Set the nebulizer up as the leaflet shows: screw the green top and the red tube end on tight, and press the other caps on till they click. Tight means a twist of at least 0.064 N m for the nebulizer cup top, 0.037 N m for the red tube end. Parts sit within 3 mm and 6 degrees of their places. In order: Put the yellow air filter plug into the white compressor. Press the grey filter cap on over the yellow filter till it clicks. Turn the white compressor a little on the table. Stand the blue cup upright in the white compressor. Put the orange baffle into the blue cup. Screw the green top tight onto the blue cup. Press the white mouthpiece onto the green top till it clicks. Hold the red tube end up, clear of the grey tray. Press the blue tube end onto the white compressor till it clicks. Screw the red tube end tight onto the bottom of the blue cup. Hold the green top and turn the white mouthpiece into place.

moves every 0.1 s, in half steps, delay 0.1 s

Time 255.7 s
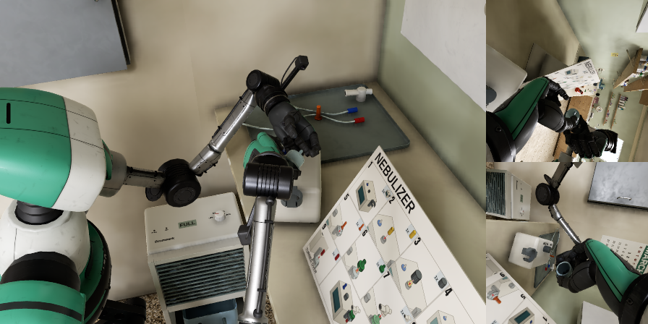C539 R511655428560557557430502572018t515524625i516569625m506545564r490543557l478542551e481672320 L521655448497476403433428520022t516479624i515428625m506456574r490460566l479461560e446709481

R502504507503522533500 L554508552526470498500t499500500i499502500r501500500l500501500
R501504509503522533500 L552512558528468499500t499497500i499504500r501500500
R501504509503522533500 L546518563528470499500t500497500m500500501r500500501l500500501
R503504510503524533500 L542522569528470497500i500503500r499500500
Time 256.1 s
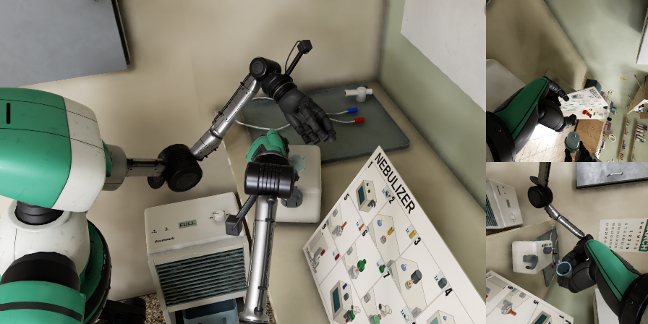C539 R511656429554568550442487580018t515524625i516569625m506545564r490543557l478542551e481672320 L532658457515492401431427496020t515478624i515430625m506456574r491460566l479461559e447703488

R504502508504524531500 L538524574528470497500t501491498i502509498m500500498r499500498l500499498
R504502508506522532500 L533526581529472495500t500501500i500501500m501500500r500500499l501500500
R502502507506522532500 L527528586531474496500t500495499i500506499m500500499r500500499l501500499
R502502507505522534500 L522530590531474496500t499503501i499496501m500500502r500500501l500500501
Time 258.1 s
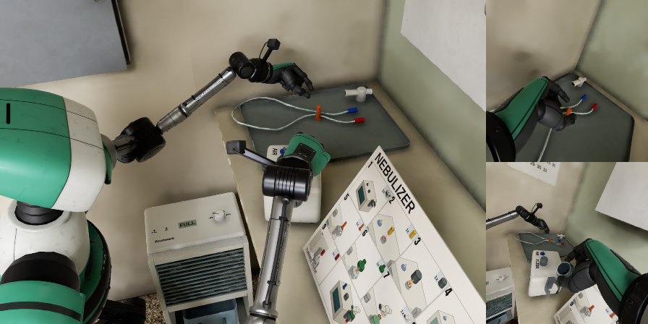C539 R515661437488585552555462574018t515524625i516569625m506545564r490543557l478542551e482672323 L535694557572564475468499405015t515475624i515432625m506457574r490460566l478461560e421698513

R511506504508520532500 L514528496
R511504504508520532500 L505508498
R511504504508522532500
R509506503508522532500
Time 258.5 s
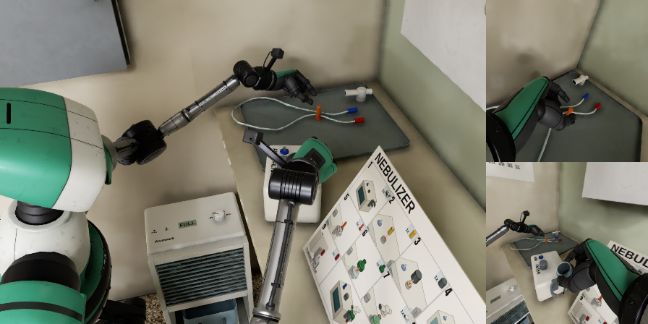C539 R517662438477577559573473563018t515524625i516569625m506545564r490543557l478542551e482673324 L538699558573564475468500405015t515475624i515432625m506457574r490460566l478461560e422699512

R512508502508522532500
R514510503508522532500
R514516503508520532500
R512524502507520530500
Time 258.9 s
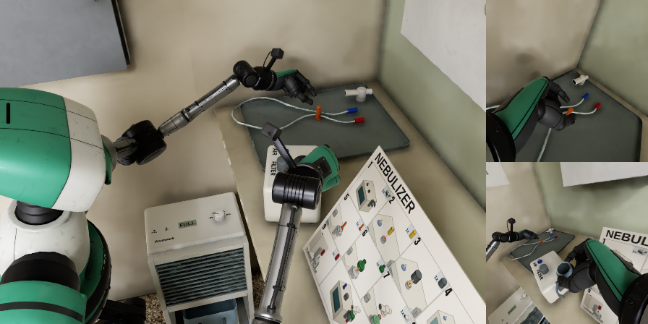C539 R519663439470567568587489549018t515524625i516569625m506545564r490543557l478542551e482674324 L538699557573564475468500405015t515475624i515432625m506457574r490460566l478461560e422699512

R508534501505514523500
R502540501502508511500e495516490
R500530500
hold
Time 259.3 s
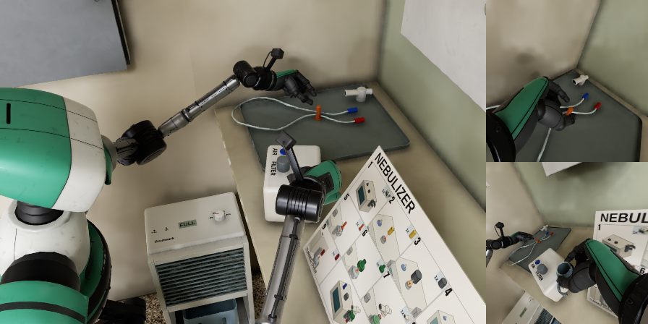C539 R521669440467560573591500541018t515524625i516569625m506545564r490543557l478542551e481678324 L538699557573564475468500405015t515475624i515432625m506457574r490460566l478461560e422699512

R500498500500500500500
hold
hold
Rt502507499i500493499
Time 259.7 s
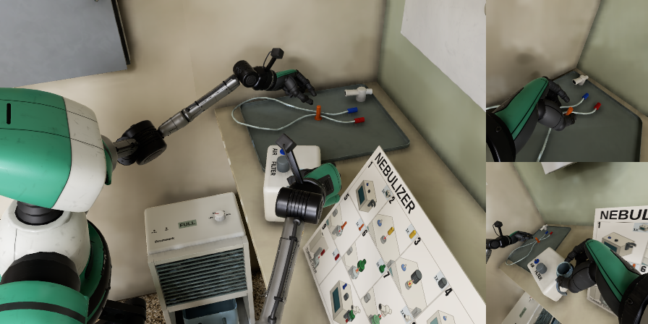C539 R521671440467560573591500541018t515524625i516569625m506545564r490543557l478542551e481678323 L538699557573564475468500405015t515475624i515432625m506457574r490460566l478461560e422699512

hold
hold
R488506504502500501500
R476512509
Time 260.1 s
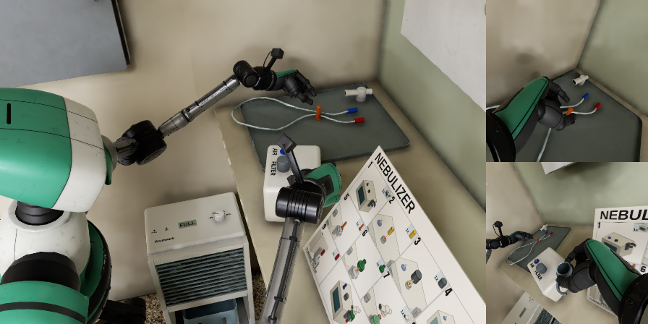C539 R521671440467560573591500541019t517524625i515569625m506545564r490543557l478542551e481678323 L538699557573564475468500405015t515475624i515432625m506457574r490460566l478461560e422699512

R473516510502500501500
R478516509
R487518506t499507498
R495518502
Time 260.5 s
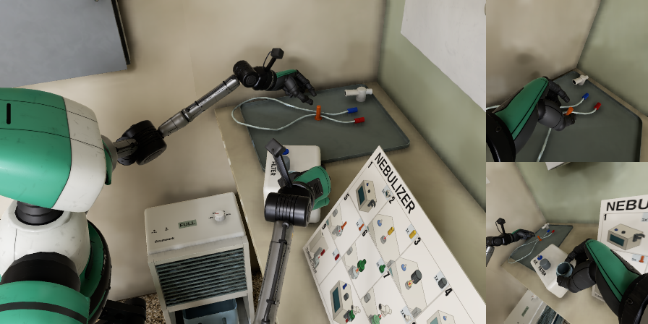C539 R516674442467559573591500541019t517524625i515569625m506545564r490543557l478542551e481680322 L538699557573564475468500405015t515475624i515432625m506457574r490460566l478461560e422699512

R500520500
R500524500
R498526499
R498524499
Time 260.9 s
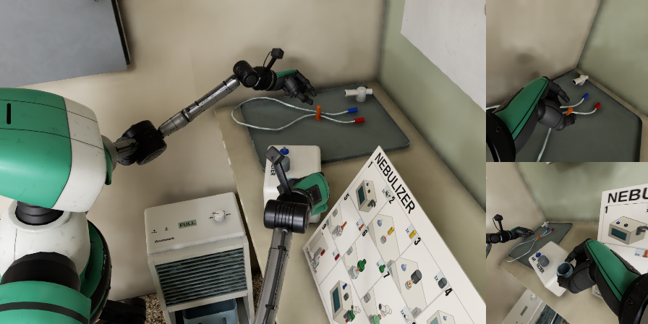C539 R516679442467559573591500541018t515524624i515570625m506545564r490543557l478542551e480683322 L538699557573564475468500405015t515475624i515432625m506457574r490460566l478461560e422699512

R498524499
R498522499
R500514500
hold
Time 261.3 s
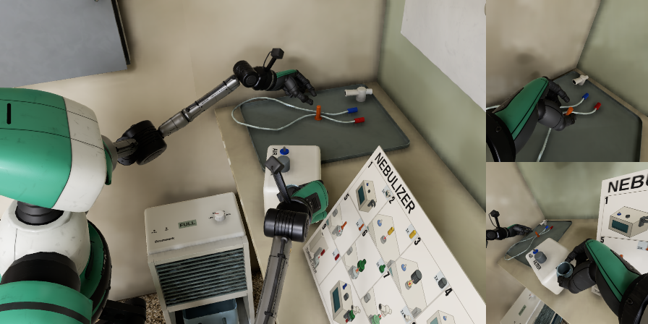C539 R516684442467559573591500541018t515524624i515570625m506545564r490543557l478542551e479685321 L538699557573564475468500405015t515475624i515432625m506457574r490460566l478461560e422699512

Rt501508499i501492498
Rt501507499i501493498
hold
hold
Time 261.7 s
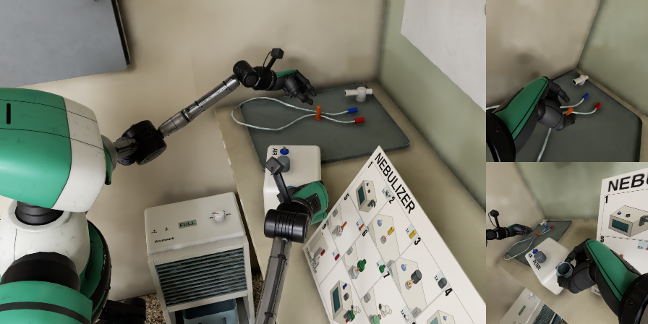C539 R516684442467559573591500541019t515523624i515569625m506545564r490543557l478542551e479685321 L538699557573564475468500405015t515475624i515432625m506457574r490460566l478461560e422699512

R498500499t500504499i500497499
Rt499500500i500500501
Rt500499500i500501500
Rt500498500i500501500
Rt501498500i500502500
R500500500t500497500i500503500
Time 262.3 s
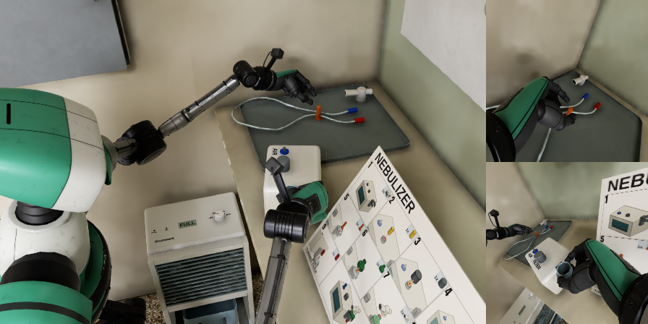C539 R516684442467559573591500541021t515522624i515570625m506545564r490543557l478542551e479686321 L538699557573564475468500405015t515475624i515432625m506457574r490460566l478461560e422699512

Rt500492500i500510500m500499504r500500502l501498502
Ri500512500m500499507r500500504l501497503
Ri500508500m500499507r500500504l500498505
Ri500501500m500500506r500498506
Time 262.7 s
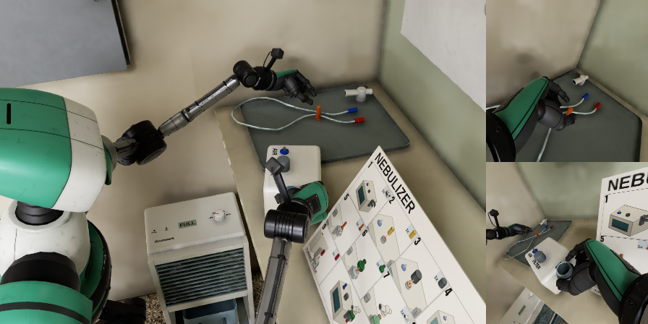C539 R516684442467559573591500541031t515515624i515579625m506544567r490543559l479540553e479686321 L538699557573564475468500405015t515475624i515432625m506457574r490460566l478461560e422699512

Rm500500504r500498504l500500503
Rr500498503
Rr500500502l501500502
Rr500500502
Rl501500502
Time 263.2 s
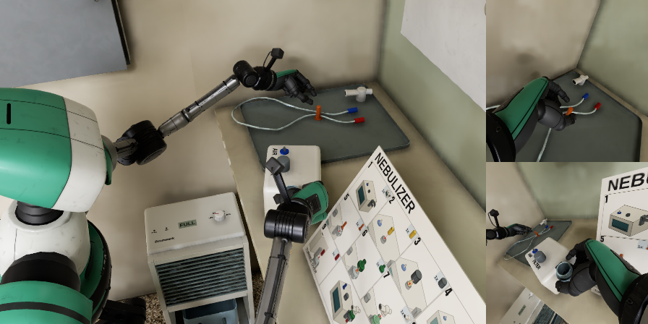C539 R516684442467559573591500541034t515513624i515581625m506544574r490540565l479539558e479686321 L538699557573564475468500405015t515475624i515432625m506457574r490460566l478461560e422699512

hold
Rl500500501
L503508503
L513522506
L516532508
L517532506
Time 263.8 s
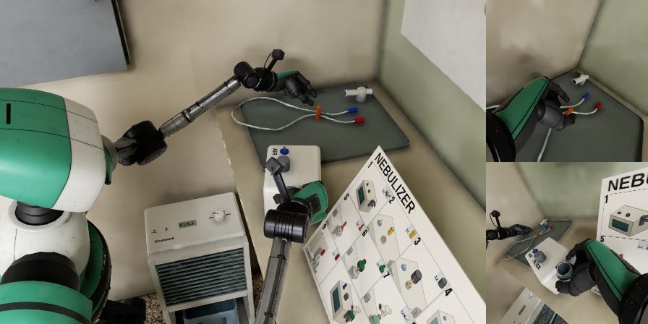C539 R516684442467559573591500541034t515513624i515581625m506544574r490540566l479539560e479686321 L539701558573564475468500405015t515475624i515432625m506457574r490460566l478461560e423700511

L514530503
L511526498
L508518496
hold
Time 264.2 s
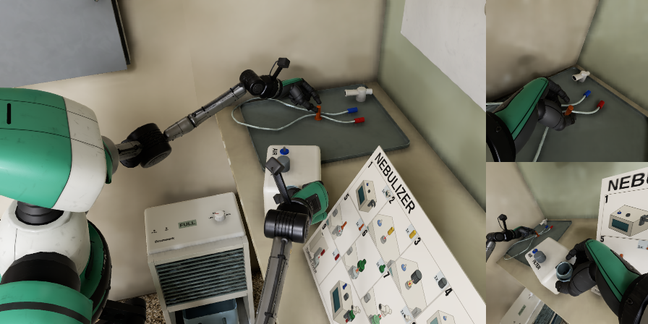C539 R516684442467559573591500541034t515513624i515581625m506544574r490540566l479539560e479686321 L542707559573564475468500405015t515475624i515432625m506457574r490460566l478461560e425701510

L500502500
hold
Lt500495500i500505500
hold
Li500505500
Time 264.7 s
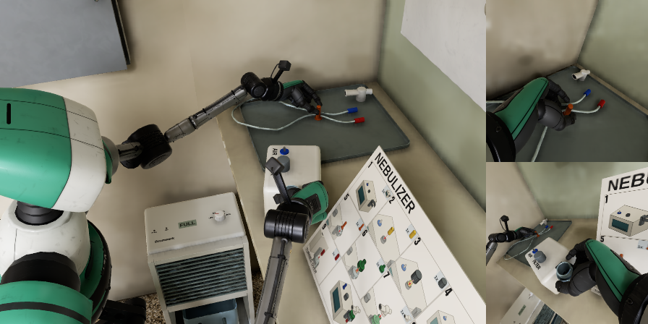C539 R516684442467559573591500541034t515513624i515581625m506544574r490540566l479539560e479686321 L542709559573564475468500405014t515474624i515433625m506457574r490460566l478461560e426701509

Lt500496500i500505500
Li500505500
Lt500496500i501505500
Lt500496500i501505500
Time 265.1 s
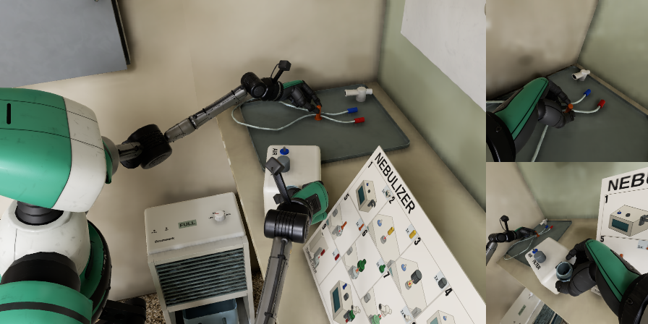C539 R516684442467559573591500541034t515513624i515581625m506544574r490540566l479539560e479686321 L542709559573564475468500405005t515468624i515440626m506457574r490460566l478461560e426701509

Lt500496500i501506500
Lt500497499i500504498
Lt501492497i501509496m500500498r500500498l501500498
Lt501486495i502513494m500500497r500500497
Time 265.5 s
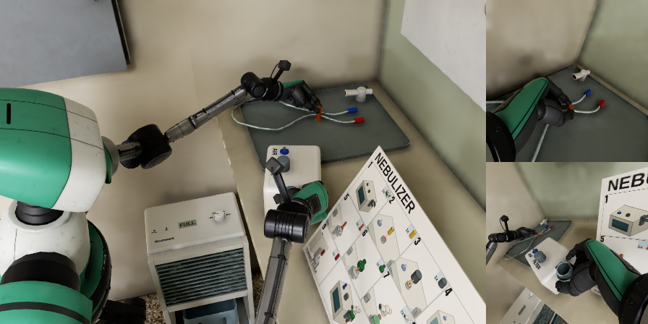C539 R516684442467559573591500541034t515513624i515581625m506544574r490540566l479539560e479686321 L542709559573564475468500405002t515467625i516442626m506457574r490460566l478461560e426701509

Lm500500497l501500497
Li502513495m500500497r500500497
Lt502486496m500500497r500500497l501500498
Lm500500497l501500498
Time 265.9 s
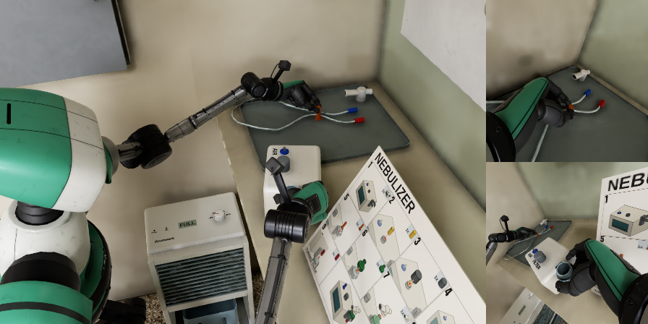C539 R516684442467559573591500541034t515513624i515581625m506544574r490540566l479539560e479686321 L542709559573564475468500405001t515466624i516444625m506456570r490460562l479461556e426701509

Lm500500497r500500497l500500498
hold
R502490494 L496496492m500500497r500499497l500500498
R506474483 L492490480
R510464470503500497500t500501500i500499500e497482478 L488474473m500500497r500499498l500499498
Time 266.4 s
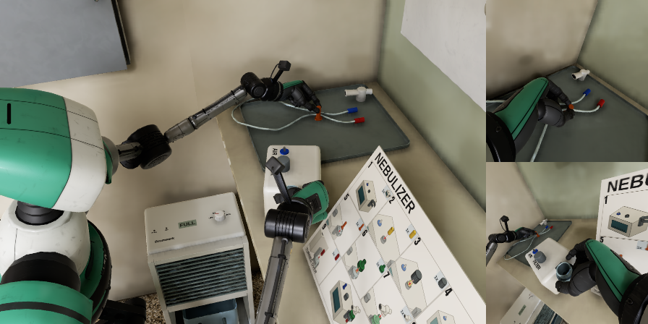C539 R516683441467559573591500541034t515513624i515581625m506544574r490540566l479539560e479685321 L542708558573564475468500405001t515466624i516444625m507456566r490460558l479461553e425701509

R513462458505498493500t500506500i500494500r500500499l500500499 L490454469
R509470448507496486500t500502500i500498500r500499500l501500500 L493440459500504500500
R504482440512494477500t500504500i500497500r500500499 L496434444500510500500m500499498r500499499l500499499
R502492433517494470500t500510499i500491499m500500498r500500498l500501499 L497430429499518497500
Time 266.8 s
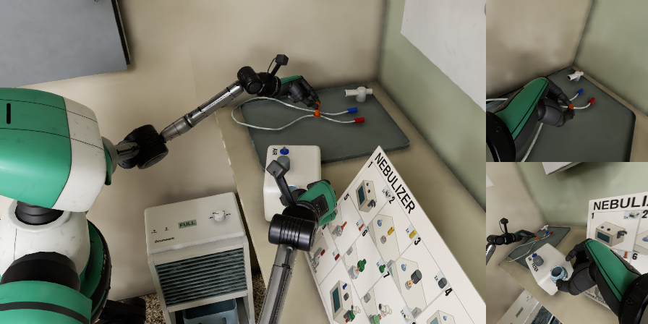C539 R518676432470559575590492542029t515516624i515577625m506544574r490540566l479539559e477683315 L540699550572564474467500406001t515466624i516444625m507456564r490459557l478460552e423702510

R501496430519492469500t500501500i500499500m500500501r500501500l500500501 L496426420499522497500
R500496432519492469500t500498500i500502500m500500501r500500501l500500501 L494428413499524497500r499498499l500499499e501486509
R500496434519492469500 L493430409497526497500
R500496434517492468500t500497500 L492436406496528499500
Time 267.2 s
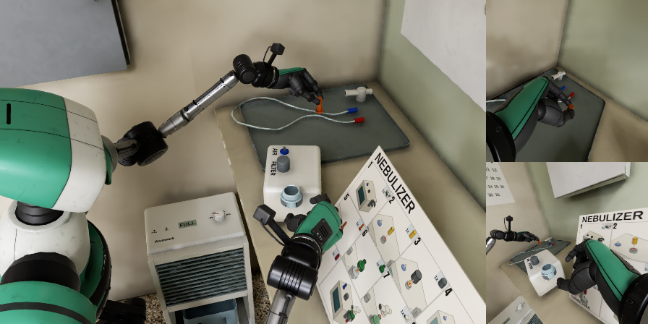C539 R519675420478555581584469544025t515519624i515575625m506544574r490541566l479539560e468688302 L539686535570563465455500411001t515466624i516444625m507455563r490458556l478459551e423700511

R500496434517492468500 L490438406498528499500
R501496435519492469500 L489444403499528497500
R501498435519490469500 L485448402499528497500
R501498435517490468500 L482454399498530499500
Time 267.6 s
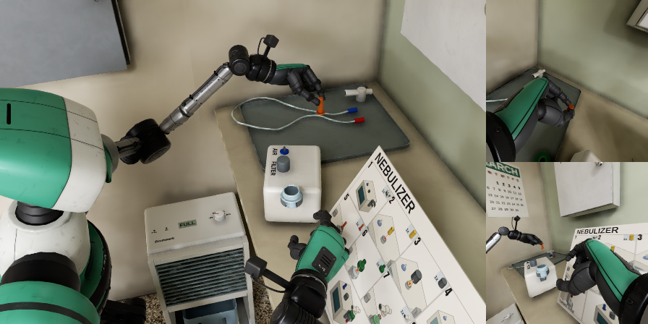C539 R519674406486548586573446542028t515517624i515577625m506544574r490540566l479539560e458695294 L537673515562561452439500421001t515466624i516444625m507455563r490457555l478458550e425698511

R501496435517492468500 L478458397500530500500
R501496435518492466500 L475466396500532500500
R500498432518490466500 L473472395500532500500
R502498433519490469500e478546528 L469480394500532500500
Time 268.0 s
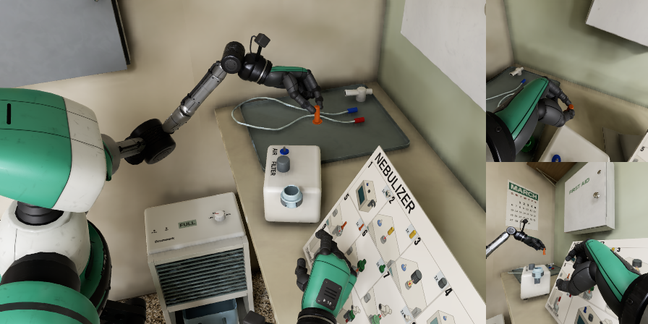C539 R520673391493539592553423537029t515517624i515577625m506544574r490540566l479539560e449707295 L531664490549561438422501438001t515466624i516444625m507455563r490457555l478458550e429697510

R502498433519492469500 L467486393502532501500
R502498439517492470500 L463494394501532503500
R501500448514492473500 L461502393501534503500
R502500465511494481500 L462510402501532503500
